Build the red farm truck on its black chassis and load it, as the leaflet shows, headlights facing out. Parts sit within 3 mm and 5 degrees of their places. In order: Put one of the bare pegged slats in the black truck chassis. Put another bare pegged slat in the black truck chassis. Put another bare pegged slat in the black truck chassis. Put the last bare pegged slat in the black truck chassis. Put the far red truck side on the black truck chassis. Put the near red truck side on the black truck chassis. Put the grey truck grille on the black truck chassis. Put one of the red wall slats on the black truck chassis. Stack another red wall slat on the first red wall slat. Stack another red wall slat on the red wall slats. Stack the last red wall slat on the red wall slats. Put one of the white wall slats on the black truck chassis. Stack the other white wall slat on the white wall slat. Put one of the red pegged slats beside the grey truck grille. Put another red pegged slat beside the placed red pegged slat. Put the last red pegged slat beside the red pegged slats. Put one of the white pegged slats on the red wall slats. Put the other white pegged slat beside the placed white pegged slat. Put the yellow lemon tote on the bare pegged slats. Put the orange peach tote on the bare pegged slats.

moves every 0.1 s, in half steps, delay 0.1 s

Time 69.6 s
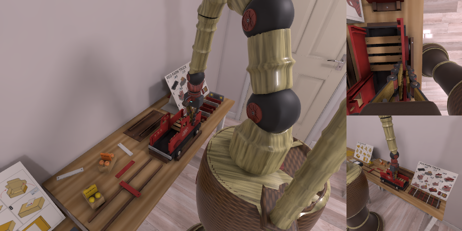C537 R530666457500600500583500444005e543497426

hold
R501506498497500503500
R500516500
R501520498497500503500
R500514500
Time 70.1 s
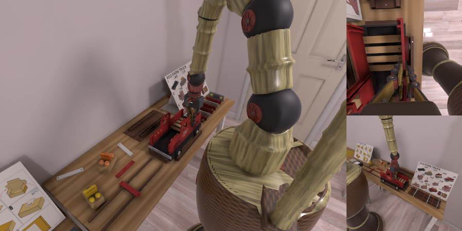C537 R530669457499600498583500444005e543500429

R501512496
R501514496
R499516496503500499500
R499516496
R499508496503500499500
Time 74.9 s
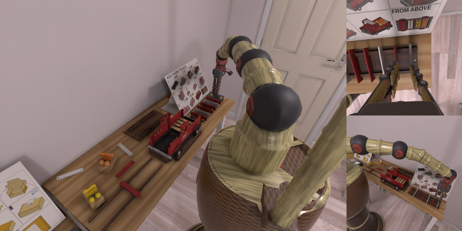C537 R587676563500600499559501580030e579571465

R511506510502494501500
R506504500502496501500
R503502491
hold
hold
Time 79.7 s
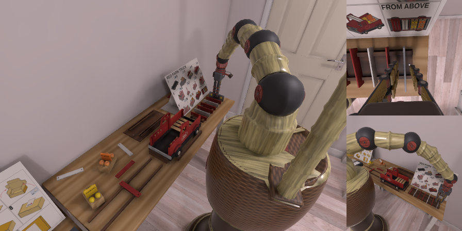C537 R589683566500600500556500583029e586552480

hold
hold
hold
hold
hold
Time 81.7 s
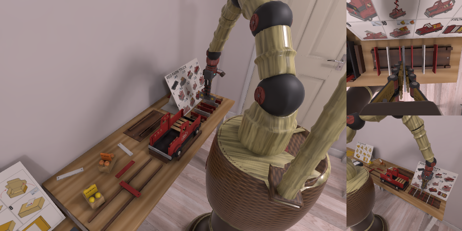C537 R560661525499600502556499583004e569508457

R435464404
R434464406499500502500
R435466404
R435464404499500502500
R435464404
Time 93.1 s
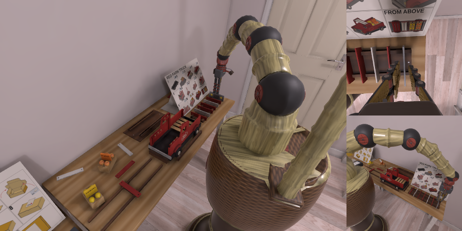C537 R589676566500600500557500582022e586548479

hold
hold
R502504494500498500508
R505514493
R505528493
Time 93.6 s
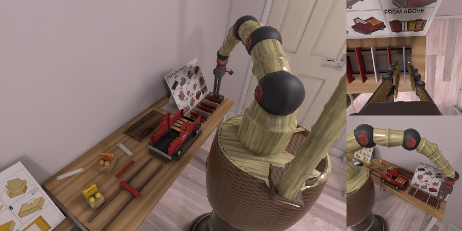C537 R589678566500600500556500583022e586549479

R503530497
R501520498
hold
hold
R501494496
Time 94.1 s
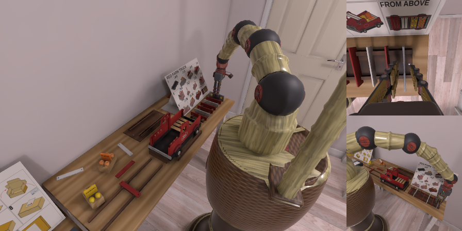C537 R589683566500600500556500583030e586553479

hold
hold
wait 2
R501496496500500500470
hold
hold
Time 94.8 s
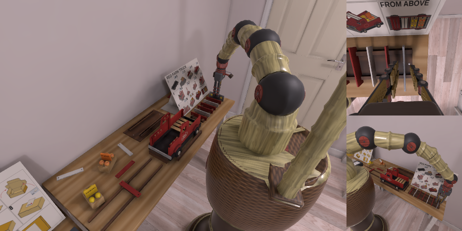C537 R589683566501600499556500583030e586553480

hold
hold
hold
hold
hold
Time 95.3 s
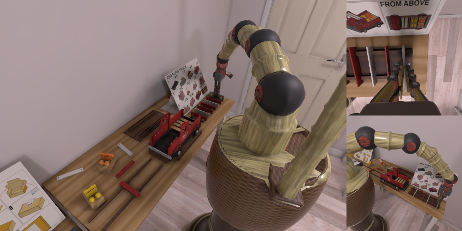C537 R589683566501600499556500583004e586553480

hold
hold
R501492496
R501472496
R496452492
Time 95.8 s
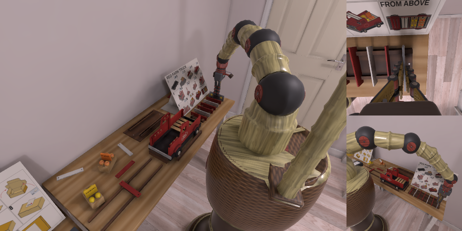C537 R590682566501600500556500583004e586551479

R479442469
R462448441499500502500
R445456416
R438460407499500502500
R433464402
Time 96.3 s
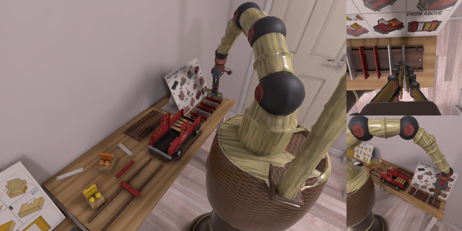C537 R579670552500600501556499583004e581530472

R435466404499500502500
R435466404
R435464404
R435464404499500502500
R435464402
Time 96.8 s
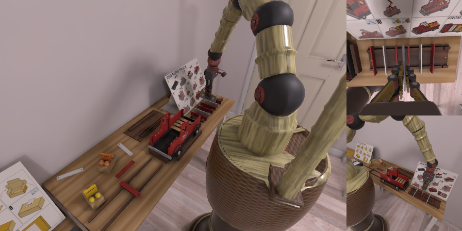C537 R563662528499600502556499583004e571511460

R433466402
R433464403
R435464404499500504500
R435464404
R435466404
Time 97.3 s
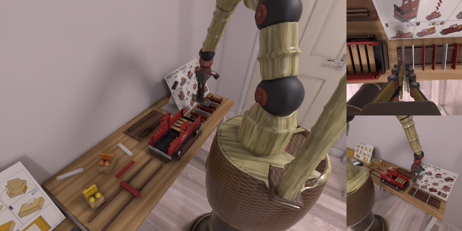C537 R546654504498600503556499583004e562497445

R435464404
R435464404
R433464403499500502500
R432466405
R433466403499498504500
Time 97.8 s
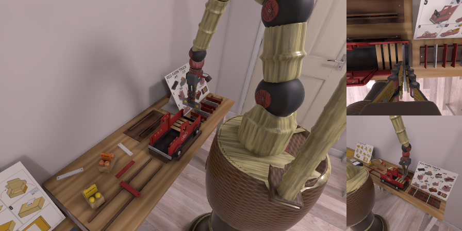C537 R529646480498600503556499583004e554487428

R435464404
R435464404499500504500
R433470403
R431478403
R430490400
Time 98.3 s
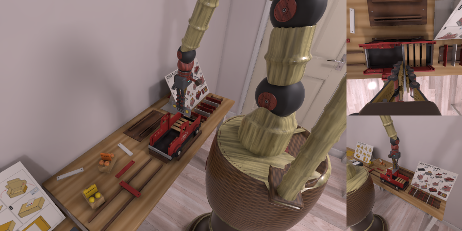C537 R512639456496600504556499583004e548479412

R431500403499500502500
R434522406499500504500
R436542411
R442556413
R444556420
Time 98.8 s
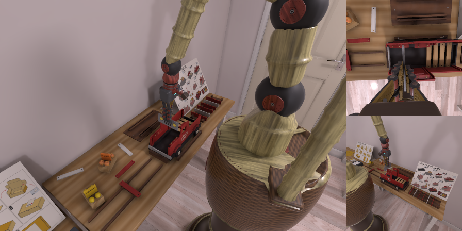C537 R496646432496600504556499583004e536483403

R456550439
R474542461
R490524481
R498508495501500503500
Re481496512
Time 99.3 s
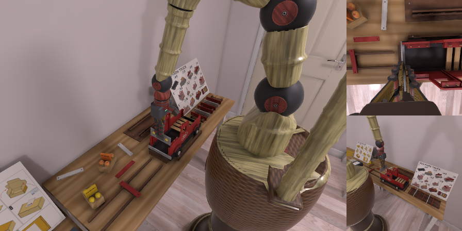C537 R489655423495600504556500583004e527488402

hold
hold
hold
Re490500509
hold
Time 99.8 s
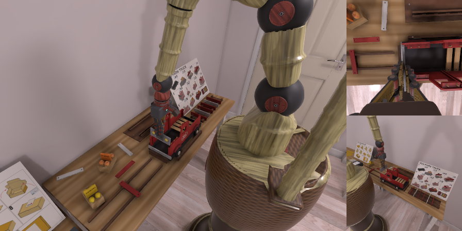C537 R489655423495600504556500583004e526488402

hold
R515482516
R529464536
R544450561
R556446575498500499500
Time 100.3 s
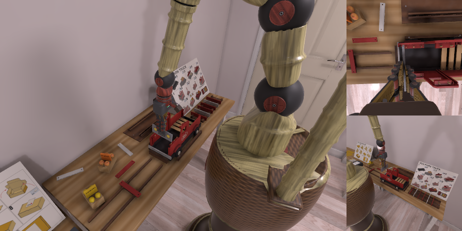C537 R494649430494600504556500583004e532484404

R561446584
R562452586
R564468589
R565486590501500496500
R567504590
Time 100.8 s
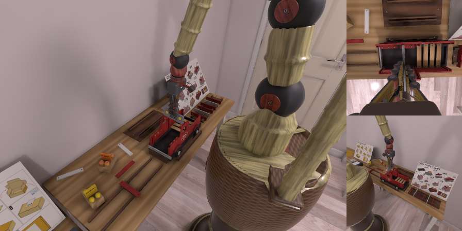C537 R509640451494600502556501583004e546479412

R567512592
R567520590
R567526590
R566528588501500496500
R566528588
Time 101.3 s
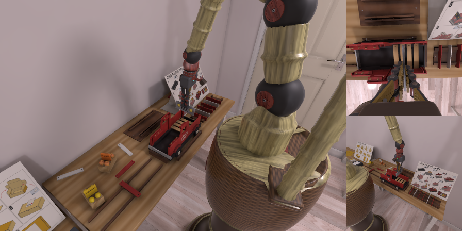C537 R525646475495600502556501583004e553486427

R564528587
R566528588
R566526588
R566526588
R564528589501500498500
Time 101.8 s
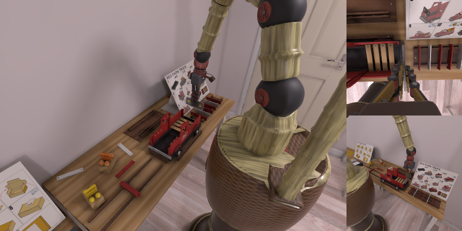C537 R541653497496600501556501583004e561495443

R564528587
R564528587
R564526587503500497500
R566526588
R566526588
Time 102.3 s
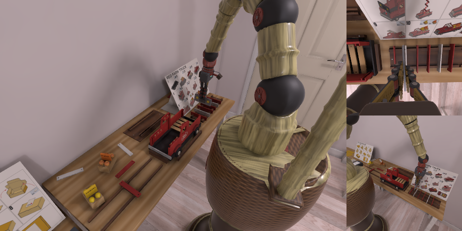C537 R557661520497600501556501583004e569508457

R564528587501502498500
R564528589
R564528587501500498500
R564526587
R564526587
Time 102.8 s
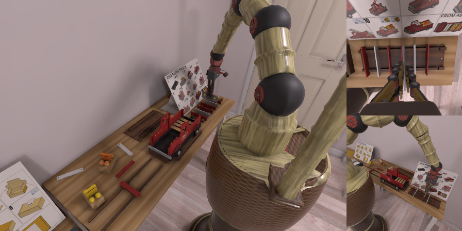C537 R574669543498600500556502583004e578524469

R564526587
R563526584
R559524579503500499500
R545526559
R527526537
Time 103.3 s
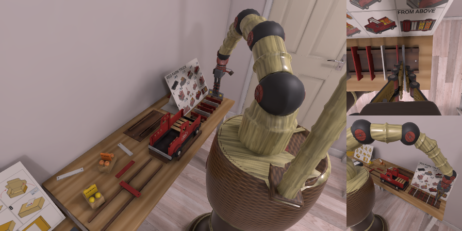C537 R588676564498600499556502583004e586545478

R512518515
hold
R499496496501500498500
hold
hold
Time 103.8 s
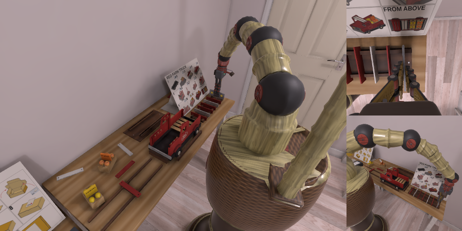C537 R589679566499600500556500583004e587549479

R501500498499500497500
R501504498
R501510496499502497500
R501514496
hold
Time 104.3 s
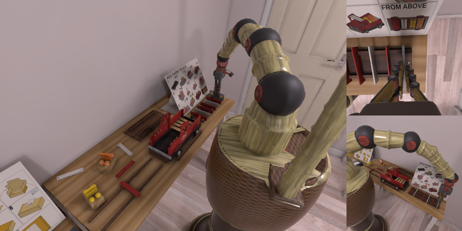C537 R590681566501600499557500582004e586552479

hold
R501496496
hold
hold
hold
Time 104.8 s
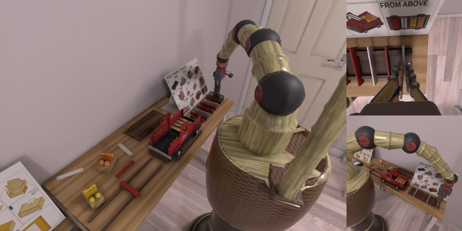C537 R589682566501600499557500582004e586552479

R501496498500500500516
hold
R501494496
hold
hold
hold
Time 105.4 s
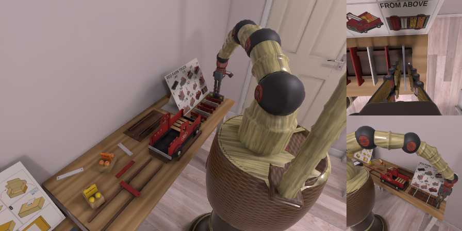C537 R590682566501600499557500582022e586552479

hold
hold
hold
hold
R501494496
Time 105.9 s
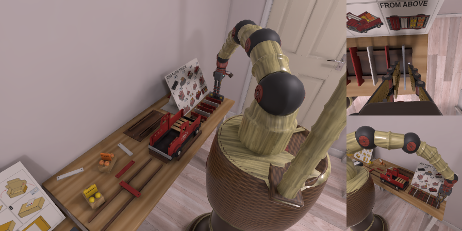C537 R590682566501600499557500582022e586552479

R501484496
R501474498
R501468498
R499472496
R499480496
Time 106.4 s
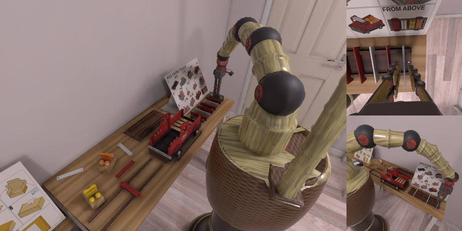C537 R589677566501600499557500582022e586549479

hold
hold
hold
R503506497502498501508
R503516497
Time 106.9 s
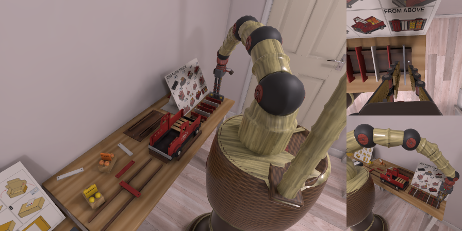C537 R589677566501600500556500583022e586548479

R501528496
R501530498
R499520496
hold
hold
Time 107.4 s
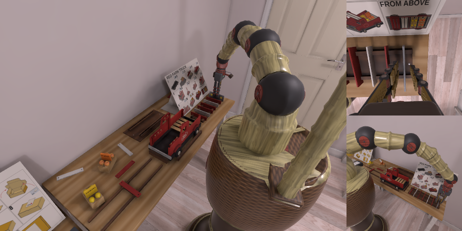C537 R589683566501600500556500583030e586553479

hold
hold
hold
hold
R501496498499500502470
hold
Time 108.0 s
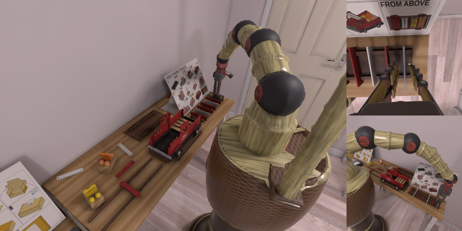C537 R589683566501600500556500583030e586553479

hold
hold
R501496496
hold
hold
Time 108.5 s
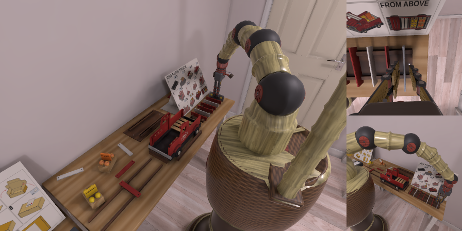C537 R589683566500600499556501583017e586553479

hold
hold
hold
hold
hold
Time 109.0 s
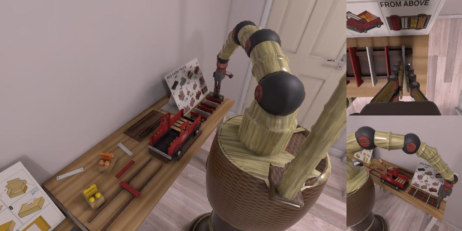C537 R589683566500600499556501583004e586553480

R501482496
R501462496
R490446481
R472446454
R452452427
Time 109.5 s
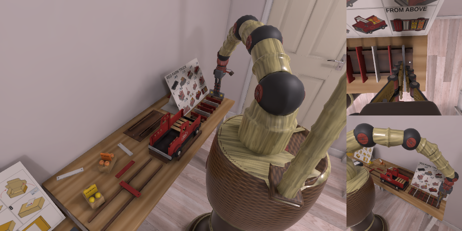C537 R587675563500600500556500583004e585543477

R440456412500500500500
R434462406
R435464404499500502500
R435466404
R435466402
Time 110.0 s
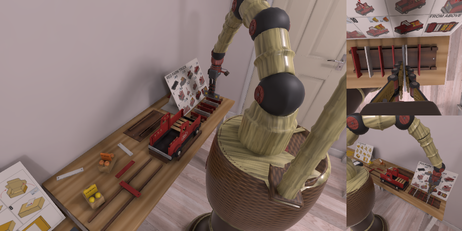C537 R571666540500600502556499583004e576520466

R435466402499500502500
R433464403
R435464404499500504500
R435464404
R435464404
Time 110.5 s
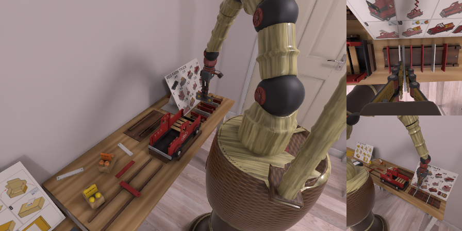C537 R554658516498600502556499583004e567504452

R433464403
R433464403499500502500
R435466404
R435466404
R435464404499500504500
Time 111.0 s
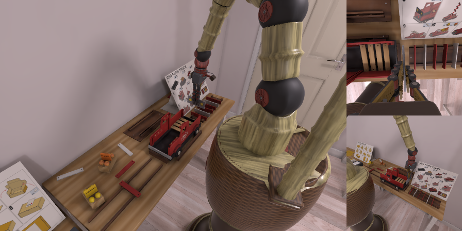C537 R537650492498600503556499583004e558492437

R433464403
R433464403
R433464403
R434464406
R432468405499500502500
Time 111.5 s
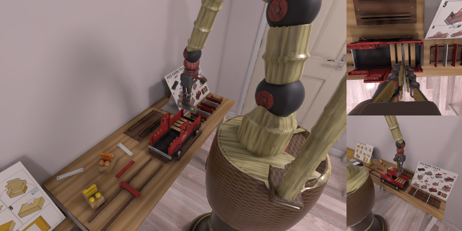C537 R521642468497600503556499583004e551483420

R433474403
R431482403499498504500
R432492401
R433510403499500504500
R435534409
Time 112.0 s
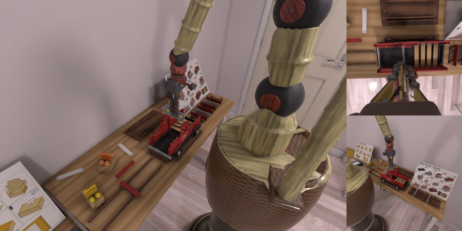C537 R504639443496600504556499583004e544479405

R438550414
R441556417
R451554429
R467548450499500504500
R482534472
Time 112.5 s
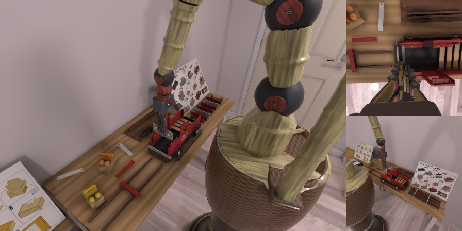C537 R490653425496600504556499583004e529487402

R493516491
R498502499
hold
hold
hold
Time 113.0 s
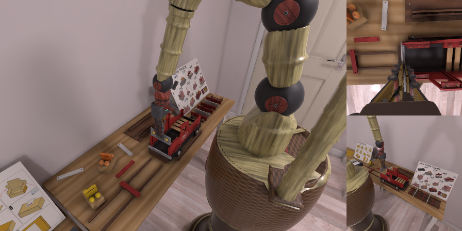C537 R489655423494600503556500583004e527489402

hold
R502498501
R503498503
hold
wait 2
R514480516
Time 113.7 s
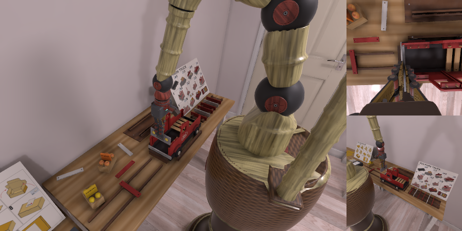C537 R489655424494600503556500583004e527489402

R526460535
R543444558
R553440570
R561440579
R559444583501500496500
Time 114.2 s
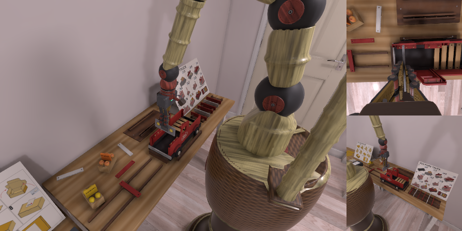C537 R498644436493600503556501583004e541481405

R562466586
R565488591
R569506593
R569514593501500498500
R569520591
